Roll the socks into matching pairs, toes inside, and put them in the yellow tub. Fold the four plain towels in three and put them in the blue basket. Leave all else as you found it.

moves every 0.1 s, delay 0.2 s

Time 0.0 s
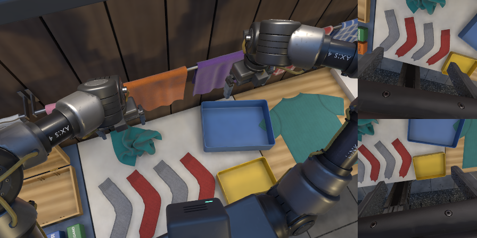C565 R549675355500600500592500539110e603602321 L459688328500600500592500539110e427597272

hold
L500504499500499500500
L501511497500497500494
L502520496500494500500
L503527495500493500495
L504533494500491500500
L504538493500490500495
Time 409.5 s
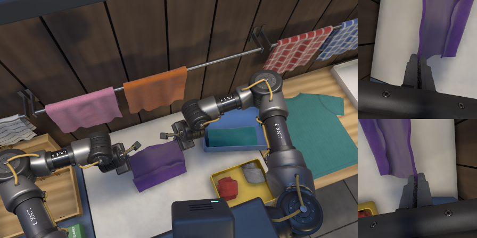C565 R496763350472594520465470589004e569681360 L447763331507594534535529411003e386680295

R491451518509500505500 L491451520510502503500e498452497
R492457517508500504500e499463499 L492457518509502502500
R494465515507501503500e497460497 L493465516507501502500
R494471513506501503500e499469497 L493471515506500502500
R494476512505500502500e500480497 L493476513506500502500
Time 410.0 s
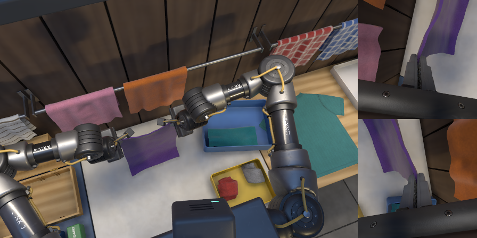C565 R493741358466588533468457584003e570666360 L443741340505588547531544416003e384663294

R494476512505500502500 L494476514506500502500
R495480512505501502500 L496480512505501502500
R496482510505501502500 L496482510504501502500
R496486508504500501500 L496486508503500501500
R497489505 L497489506503500501500
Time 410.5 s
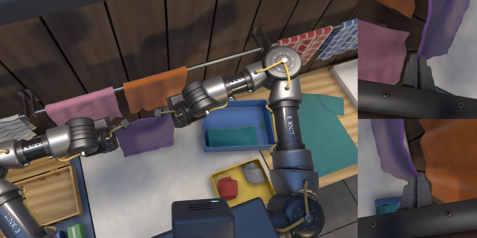C565 R490730365463584540471448581003e569655359 L440730346502584555529552420003e383656291

R498494503501500500500
L500498501
hold
hold
L500500500
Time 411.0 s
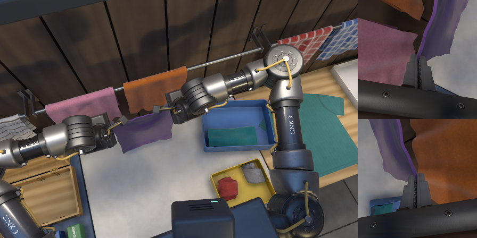C565 R489726367463582543471446579003e569653359 L439726349501582557528555421003e383654291

hold
hold
hold
hold
hold
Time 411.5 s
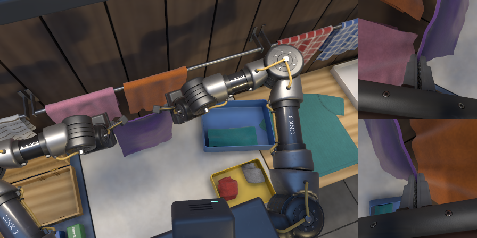C565 R489726367463582543471446579003e569653359 L439726349501582557528555421003e383654291

hold
hold
hold
hold
hold
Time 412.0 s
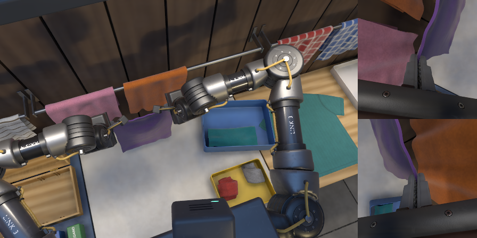C565 R489726367463582543471446579003e569653359 L439726349501582557528555421003e383654291

hold
hold
hold
hold
hold
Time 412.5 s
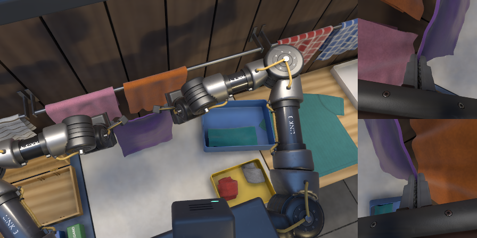C565 R489726367463582543471446579003e569653359 L439726349501582557528555421003e383654291

hold
hold
hold
hold
hold
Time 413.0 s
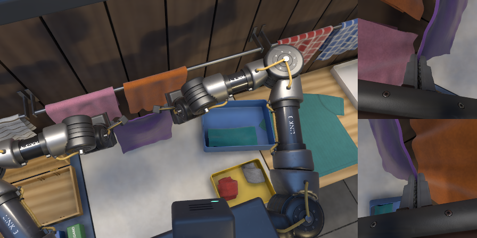C565 R489726367463582543471446579003e569653359 L439726349501582557528555421003e383654291

hold
hold
hold
hold
R500504499 L500504500
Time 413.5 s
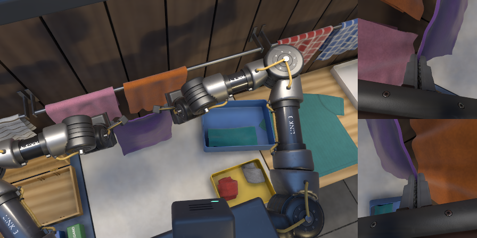C565 R489726367463582543471446579003e569653359 L439726349501582557528555421003e383654291

R500509499 L500508499499500499500
R500514499499500501500 L500513499
R500517500498499501500 L500517500499500499500
R501519500498499500500 L500520499499501499500
R502521498498499500500 L501521498498501498500
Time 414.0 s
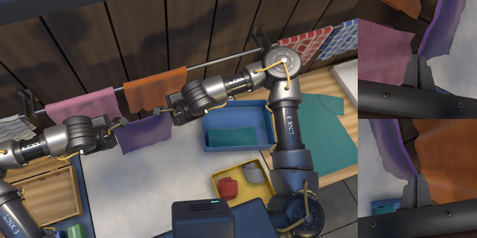C565 R489731366462583542471447580003e570657359 L439731348502583556529553420003e382658291

R503523493497500500500 L503522493498501498500
R505524487496500500500 L505524487497500497500
R508525480495499500500 L508526480496501497500
R510526475495499499500e502515501 L509527476496501497500e499515501
R511528474495500499500e498516502 L510527473495501498500
